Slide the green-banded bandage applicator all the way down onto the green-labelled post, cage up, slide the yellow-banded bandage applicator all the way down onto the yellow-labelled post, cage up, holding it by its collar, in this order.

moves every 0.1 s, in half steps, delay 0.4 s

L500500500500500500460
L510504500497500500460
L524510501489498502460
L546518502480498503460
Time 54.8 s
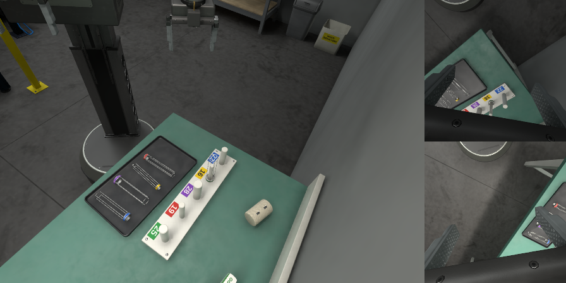C552 R392583392500600500599500513110e337483417 L492596411500600500599500513110e520508464

L566528505472498504460e552578584
L574540508469500504467e547586595
L567546507472504504500e537586590
L555552506476512502500e527582578
L543566499477522500500e519576564
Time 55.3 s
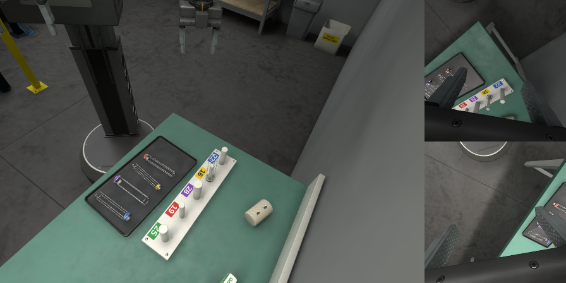C552 R392583392500600500599500513110e337483417 L499599411499600490599503513072e524514470

L528578489478534496500e513562540
L508582476484548491500e516562502
R500500500 L491576466490556487500e520572470
L477570458493560482500e523602450
L470558453496560479500
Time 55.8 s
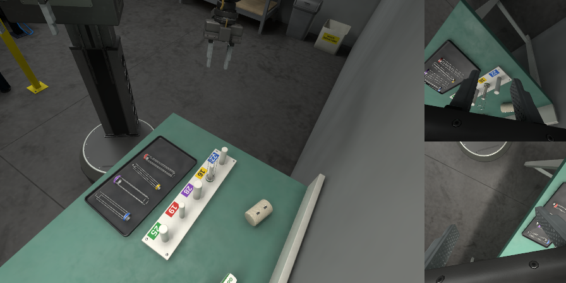C552 R392583392500600500599500513110e337483417 L513613412492594468600509501046e534536491

L466548452498560476500e507656420
L467540450496558475500e495628414
L471534448498556473500e489576412
L473530450498556469500e487536413
L475524449498554466500e488506419
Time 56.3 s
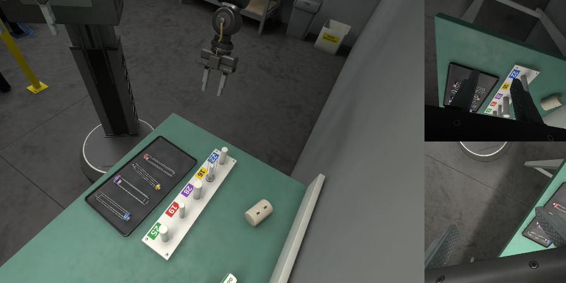C552 R392583392500600500599500513110e337482417 L509631402487593467587494452046e538559484

L479524452498552466500e486494422
L484520451498552466500e483490425
L489518452499552464500e483492430
L490516453499550462500e478492429
L493514452500548460500e477490430
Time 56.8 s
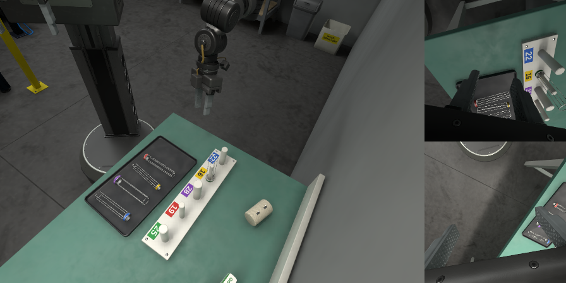C552 R392583392500600500599500513110e337483417 L502639389496595469549475416046e536578462

L494510451498548459500e475486434
L498508449498546456500e473482435
L500504450498544456500e474470438
L503502450499544454500e468462436
L507500450500542453500e467462438
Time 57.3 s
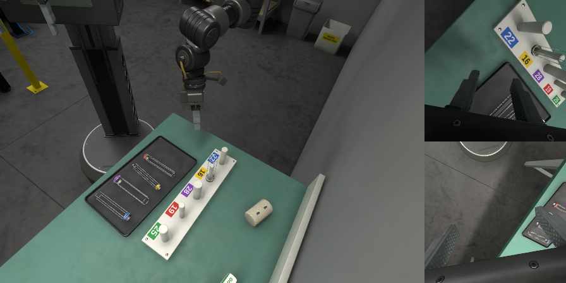C552 R393583392500600500599500513110e337483417 L500644376513593467497467406046e531575444

L507498450499538452500e461462436
L508496449500536450500e453462433
L510494453499534452500e457474443
L509494462500528460500e465488459
L505498476500518473500
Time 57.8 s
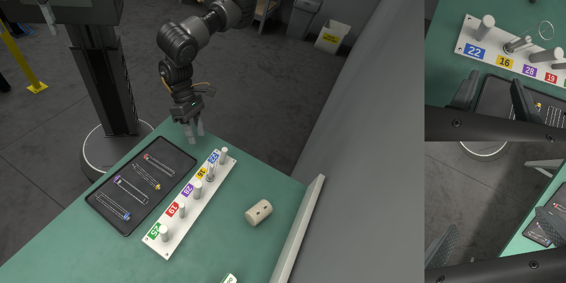C552 R392583392500600500599500513110e337482417 L501645363535583457449478417046e524568428

L504496488498508486500
hold
hold
hold
L506516492
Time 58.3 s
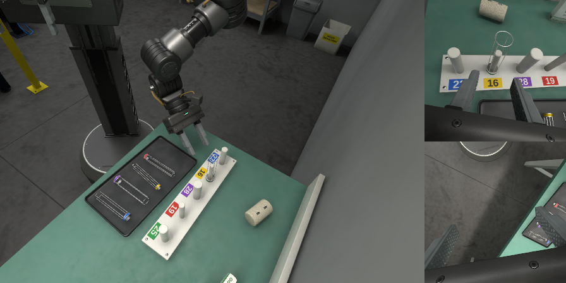C552 R392583392500600500599500513110e337483417 L503644353549569447427500432046e515562415

L514532485
L522550477
L529562472500502500500
L531566468
L530562470500502500500
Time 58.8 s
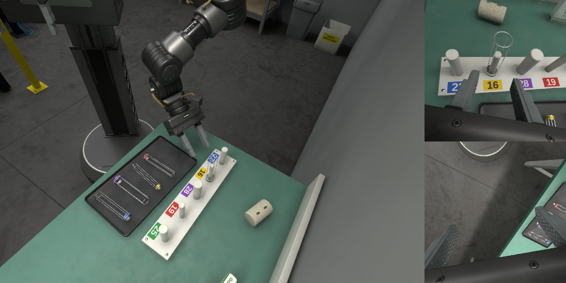C552 R392583392500600500599500513110e337483417 L504646352550568446427500432046e514564415

L522548477
L515534484e492512494
L511524486
L510518487
L506512495
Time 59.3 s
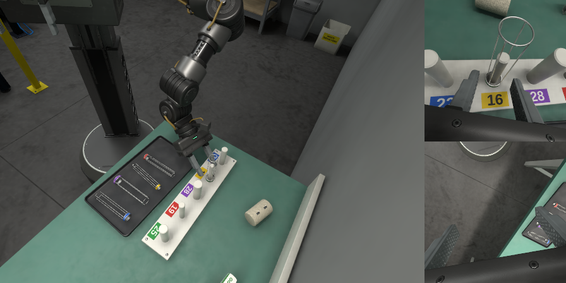C552 R393583392500600500599500513110e337483417 L511661345550568446426501432046e515572416

hold
hold
hold
hold
L500500500500500500496
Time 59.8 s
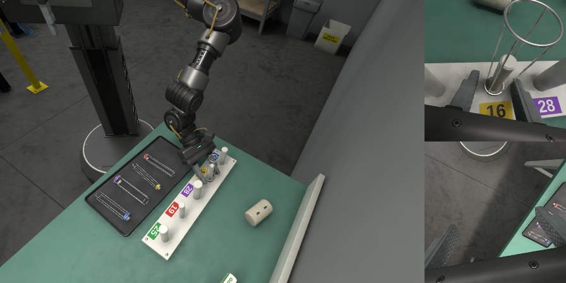C552 R392583392500600500599500513110e337482417 L514666342549568446426500433046e513575415

hold
L500500500
L500498500500500500496
hold
L500500500500500500496
hold
L500500500500500500496
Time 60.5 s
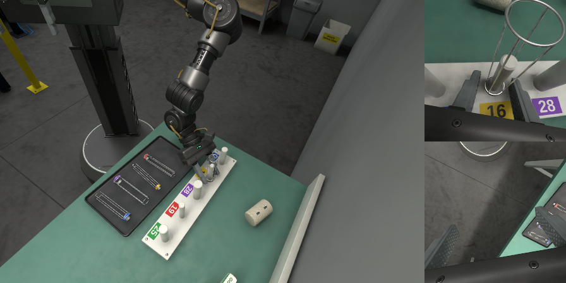C552 R392583392500600500599500513110e337483417 L514666342549568446426500433042e513575415

hold
L497498500500500500496
hold
L500500500500500500496
hold
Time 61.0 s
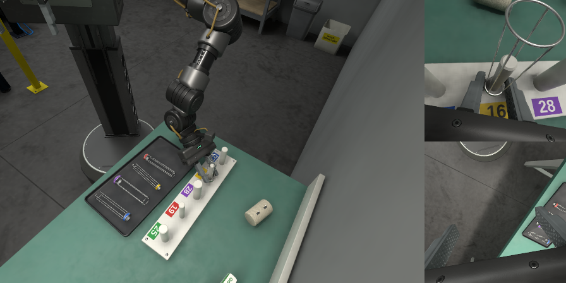C552 R392583392500600500599500513110e337483417 L514666342549568446426500433030e513575415

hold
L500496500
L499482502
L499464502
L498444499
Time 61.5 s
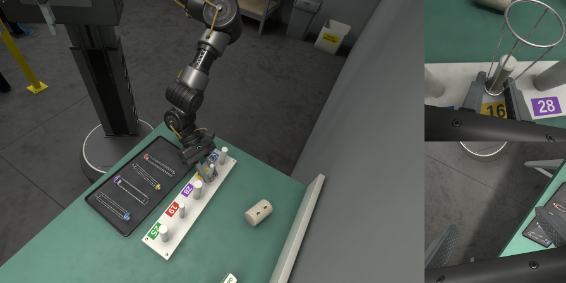C552 R392583392500600500599500513110e337483417 L514666342549568446426500433027e513575415

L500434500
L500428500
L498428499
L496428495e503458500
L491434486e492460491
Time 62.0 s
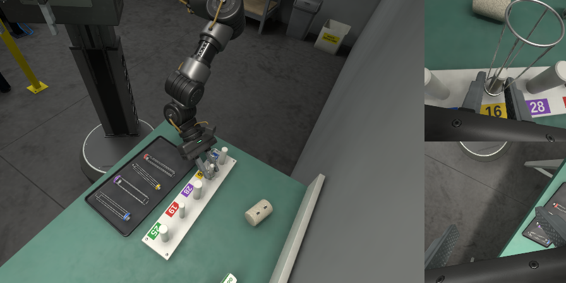C552 R392583392500600500599500513110e337483417 L514658342549568446426500433028e515571416

L474452461500502500500e475472474
L458474436
L448488419500504500500
L445496414500504500500
L443500415500506500500
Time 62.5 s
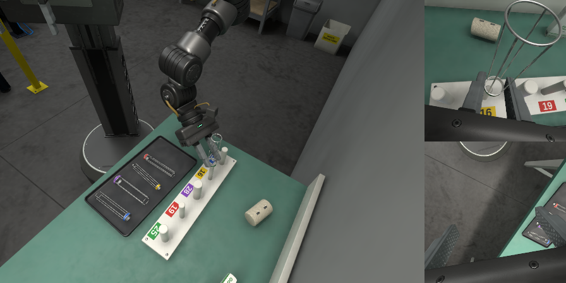C552 R393583392500600500599500513110e337482417 L512640340549568446426500433027e517561417

L444500418
L445500417500506500500
L445500417
L447500421498504499500
L451500426498504499500
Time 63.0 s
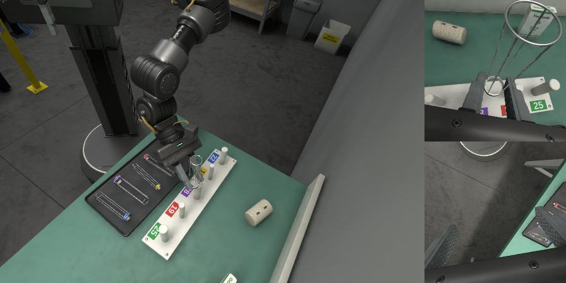C552 R392583392500600500599500513110e337483417 L499638319547569445423500436027e502561403

L460502440498504499500
L473508460
L486516479
L496520489
L498524496500502500500
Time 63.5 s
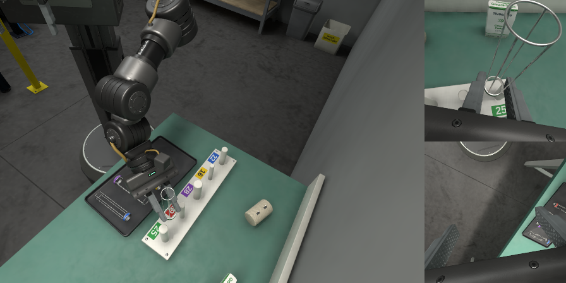C552 R392583392500600500599500513110e337483417 L486638299545569443421500438027e481565391

L500524500
L500516500
hold
hold
hold
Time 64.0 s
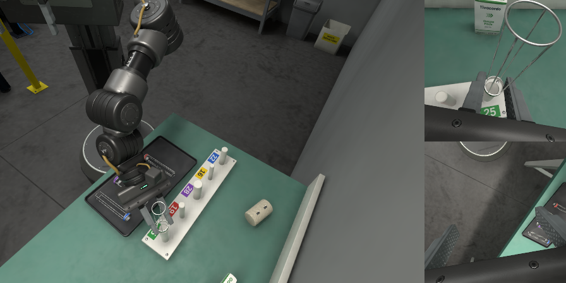C552 R392583392500600500599500513110e337483417 L483643294545568442421501439027e473570388

L500502500498500499500
L500506500
L500512500
L500514500
L500514500
L500512500
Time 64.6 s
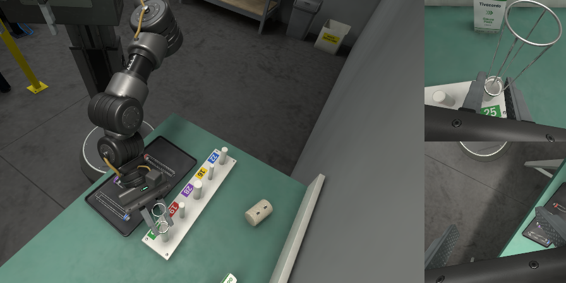C552 R392583392500600500599500513110e337483417 L483645294545568442420500439027e472572388

L500508500
hold
L499500502
hold
hold
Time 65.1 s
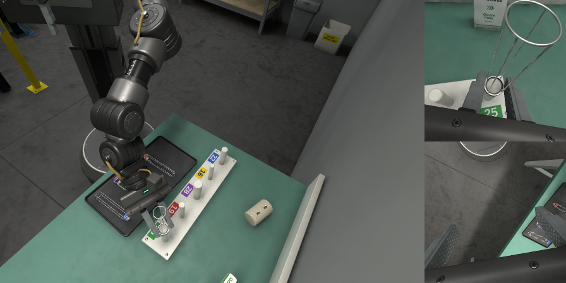C552 R392583392500600500599500513110e337483417 L483648294545568442420500439027e472574388

L500514500
L500528500
L500542500
L501542498
L500544500
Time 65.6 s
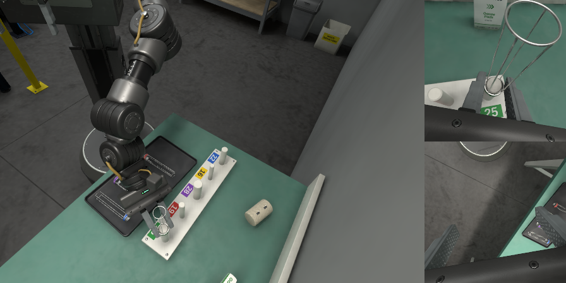C552 R392583392500600500599500513110e337483417 L483648294545568442420500439027e472574388

L497540500
L499538502
L500530500
L500524500
L500518500
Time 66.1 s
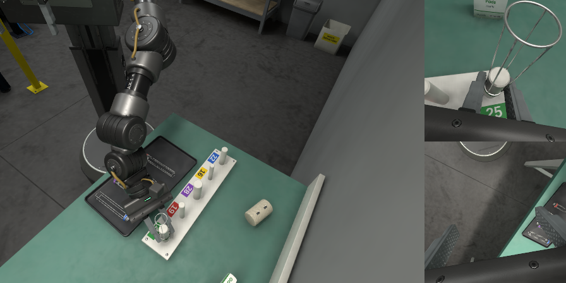C552 R392583392500600500599500513110e337483417 L483659294545568442420501439027e468582388

hold
L499502502
hold
hold
hold
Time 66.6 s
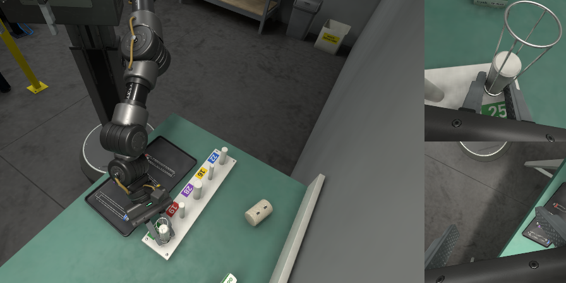C552 R392583392500600500599500513110e337483417 L483666294545568442420501439027e464588389

L500502500500500500519
hold
hold
hold
hold
L500498500
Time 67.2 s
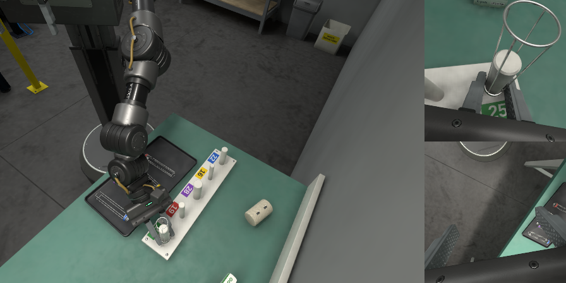C552 R392583392500600500599500513110e337483417 L483666294545568442420501439034e464588389

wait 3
L494486508e512480497
L487470518500500500496
L477452530
L470444540501502498500
L469444549508512489496
L469452554520524477500
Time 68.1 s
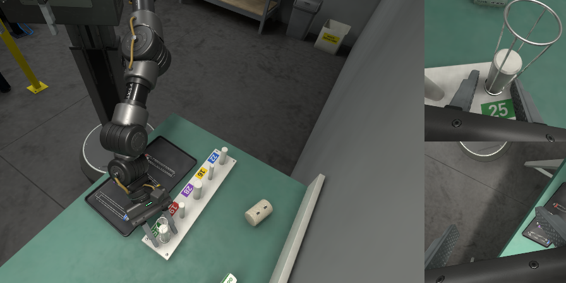C552 R392583392500600500599500513110e337483417 L483665295545568442420501439046e465587389

L473466552530534467500
L477476545533540462500
L483484540537542460500
L487488538537544460500
L489490534537544460500
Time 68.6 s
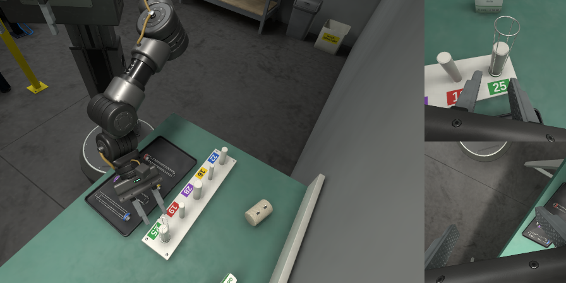C552 R393583392500600500599500513110e337483417 L476653305545567441416510447038e476573389

L490492533536544462500
L492494531536546462500e495482496
L493496530538544463500e496488499
L494500528538544463500e490486497
L494498525538544463500e481478496
